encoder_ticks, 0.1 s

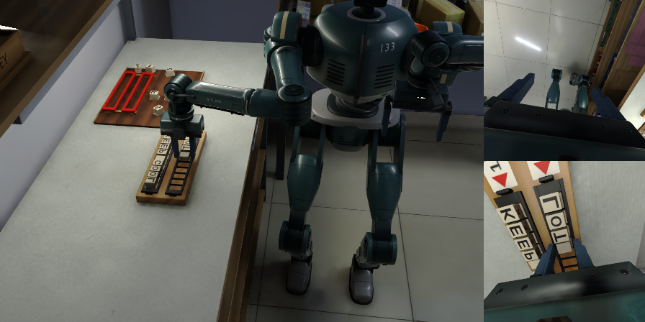R joints 88 -17 92 119 93 89 76, 314 -454 869, 1 -1 -100, -6 100 -1, 36. L joints 122 35 -96 104 -61 97 -111, 398 121 1069, 0 0 -100, 0 -100 0, 110. Torso joints 317. Base. Camera 1467 -58 1790, -77 -16 -62, -19 98 -1
3053,1850,3090,3398,3106,3058,2908,36,3441,2449,960,3227,1352,3147,783,110,317,0,0,2048

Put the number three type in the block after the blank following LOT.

3057,1851,3084,3400,3099,3062,2905,36,3441,2450,960,3227,1352,3147,783,110,318,0,0,2048
